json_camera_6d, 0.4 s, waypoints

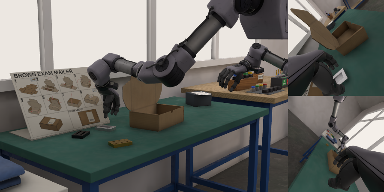R 419 -43 1872, -43 90 3, -71 -32 -63, 42, tips 15 19 125, 23 75 126, 5 76 126, -13 75 122, -34 76 109. L -148 76 1637, -12 97 22, -43 15 -89, 54, tips 15 -12 124, 24 -81 125, 5 -81 125, -14 -81 122, -35 -82 110. Base. Camera 1221, 0 -99 -16
{"right": {"position": [0.419, -0.043, 1.872], "rotation": [0.558, 0.298, -0.775, -0.707, -0.318, -0.631], "gripper": 0.042, "thumb": [0.015, 0.019, 0.125], "index": [0.023, 0.075, 0.126], "middle": [0.005, 0.076, 0.126], "ring": [-0.013, 0.075, 0.122], "little": [-0.034, 0.076, 0.109]}, "left": {"position": [-0.148, 0.076, 1.637], "rotation": [0.896, 0.202, -0.395, -0.427, 0.151, -0.892], "gripper": 0.054, "thumb": [0.015, -0.012, 0.124], "index": [0.024, -0.081, 0.125], "middle": [0.005, -0.081, 0.125], "ring": [-0.014, -0.081, 0.122], "little": [-0.035, -0.082, 0.110]}, "base": [0.000, 0.000, 0.000]}

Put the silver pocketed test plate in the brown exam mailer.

{"right": {"position": [0.418, -0.042, 1.873], "rotation": [0.559, 0.297, -0.774, -0.705, -0.322, -0.632], "gripper": 0.042, "thumb": [0.015, 0.018, 0.125], "index": [0.023, 0.075, 0.126], "middle": [0.005, 0.076, 0.126], "ring": [-0.013, 0.076, 0.122], "little": [-0.034, 0.076, 0.109]}, "left": {"position": [-0.168, 0.078, 1.678], "rotation": [0.907, 0.200, -0.370, -0.401, 0.144, -0.905], "gripper": 0.065, "thumb": [0.015, -0.006, 0.124], "index": [0.024, -0.088, 0.125], "middle": [0.005, -0.088, 0.125], "ring": [-0.014, -0.088, 0.122], "little": [-0.037, -0.087, 0.110]}, "base": [-0.001, 0.000, 0.000]}
